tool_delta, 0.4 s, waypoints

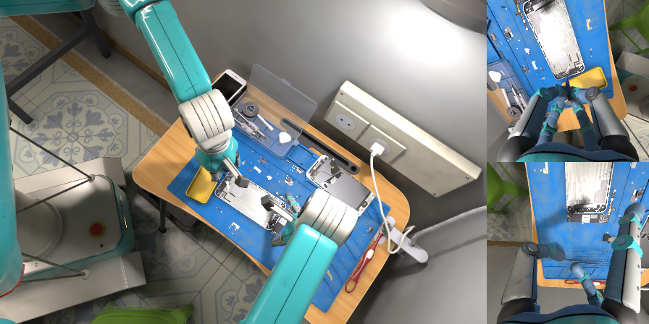R 142 704 105, 0 100 0, 99 0 16, 16, tips 0 -15 111, 93 0 111, 0 14 111, -95 0 110. L -14 693 256, 10 100 -3, -17 -1 -99, 3, tips 0 8 122, 8 0 123, 0 -8 123, -9 0 123. Base. Camera 785, 4 93 36, 100 -5 0

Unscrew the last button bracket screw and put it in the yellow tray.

R500500500500500500499t500499500i503500496m500500500r499500499 L499504502500500388497t500490494i484502490m501517489r518502489 B500500500
